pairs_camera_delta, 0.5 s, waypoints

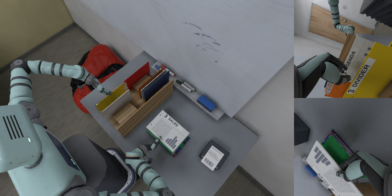R 75 234 1031, 69 -70 18, 18 41 90, 0, tips 13 32 104, 17 43 106, 4 42 105. L -234 -34 1075, 57 33 75, -61 -44 66, 15, tips 12 -26 105, 18 -53 105, 3 -53 105. Base. Camera 1872, -8 -45 -89

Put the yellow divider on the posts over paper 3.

R: position x=+2 y=+5 z=+9 rotation rx=-6.7 ry=+1.9 rz=-1.2 thumb thumb_x=+2 thumb_y=+29 thumb_z=-15 index index_x=-2 index_y=-20 index_z=-11 middle middle_x=+1 middle_y=-11 middle_z=-6 | L: position x=+5 y=+15 z=+23 rotation rx=+0.1 ry=+0.0 rz=+0.0 grip=+1 thumb thumb_x=+0 thumb_y=+0 thumb_z=+0 index index_x=+0 index_y=+0 index_z=+0 middle middle_x=+0 middle_y=+0 middle_z=+0 | base forward=+0 left=+0 turn_left=+0.0
